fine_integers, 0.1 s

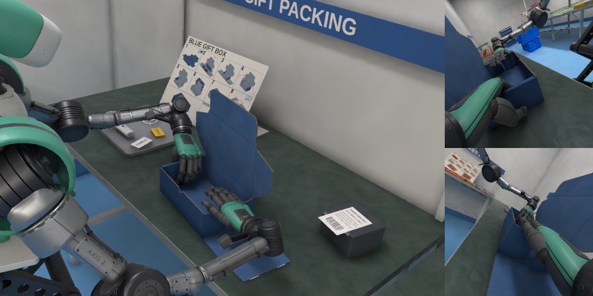R 508 -108 18, -8 54 -84, 13 84 53, 28, tips 53 105 74, 27 143 96, 4 153 102, -18 145 98, -40 123 85. L 515 133 25, -28 -19 -94, 2 98 -21, 6, tips 20 -37 123, 21 -57 124, 4 -59 124, -12 -57 121, -28 -58 109. Base. Camera -33 -926 817, 48 73 -49, 85 -52 6
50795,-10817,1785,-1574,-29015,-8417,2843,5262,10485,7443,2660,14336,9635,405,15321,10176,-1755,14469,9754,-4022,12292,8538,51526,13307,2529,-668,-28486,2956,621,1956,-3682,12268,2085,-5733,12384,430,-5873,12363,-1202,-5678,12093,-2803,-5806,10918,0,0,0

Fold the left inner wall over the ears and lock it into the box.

50967,-10767,791,-1662,-28863,-8300,2875,4990,10466,7548,2660,14374,9597,398,15324,10171,-1761,14482,9739,-4086,12440,8106,51266,13174,1040,-386,-27764,2896,0,1756,-4082,12168,2085,-5633,12383,431,-5892,12372,-1203,-5671,12095,-2706,-5812,10919,4,2,-1
